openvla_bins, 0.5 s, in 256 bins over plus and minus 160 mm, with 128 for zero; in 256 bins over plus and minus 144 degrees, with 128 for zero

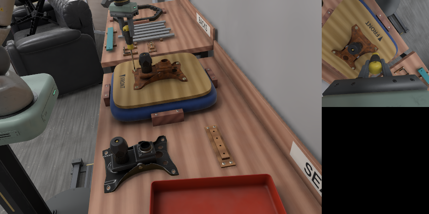R -138 -312 1089, 12 81 58, -86 -21 46, 31. Base. Camera 624, -11 -81 -58

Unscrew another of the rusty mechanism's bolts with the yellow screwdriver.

126 127 128 122 82 95 50 128 128 128
